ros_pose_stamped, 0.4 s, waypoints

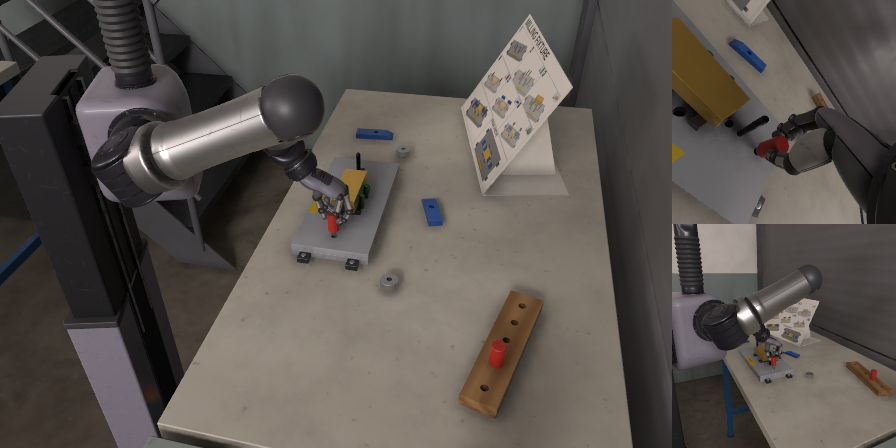R 370 11 960, 0 0 -100, 96 -27 0, 15, tips 13 25 104, 21 52 105, 5 53 105, -8 36 47. Base. Camera 386 -980 1700, -1 79 -61, 100 -2 -4
pose: {position: {x: 0.3699, y: 0.0107, z: 0.9599}, orientation: {x: 0.797, y: 0.604, z: 0.000, w: 0.001}}
gripper: {position: 0.0153}
thumb: {thumb_x: 0.0131, thumb_y: 0.0247, thumb_z: 0.1038}
index: {index_x: 0.0212, index_y: 0.0520, index_z: 0.1051}
middle: {middle_x: 0.0046, middle_y: 0.0532, middle_z: 0.1052}
ring: {ring_x: -0.0082, ring_y: 0.0358, ring_z: 0.0472}
base: {forward: 0.0000, left: 0.0000, turn_left: 0.000}

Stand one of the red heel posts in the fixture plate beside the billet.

pose: {position: {x: 0.3706, y: 0.0107, z: 0.9493}, orientation: {x: 0.797, y: 0.604, z: 0.000, w: 0.001}}
gripper: {position: 0.0004}
thumb: {thumb_x: 0.0156, thumb_y: 0.0499, thumb_z: 0.0930}
index: {index_x: 0.0179, index_y: 0.0381, index_z: 0.0997}
middle: {middle_x: 0.0041, middle_y: 0.0408, middle_z: 0.0994}
ring: {ring_x: -0.0081, ring_y: 0.0358, ring_z: 0.0471}
base: {forward: -0.0001, left: 0.0000, turn_left: 0.000}
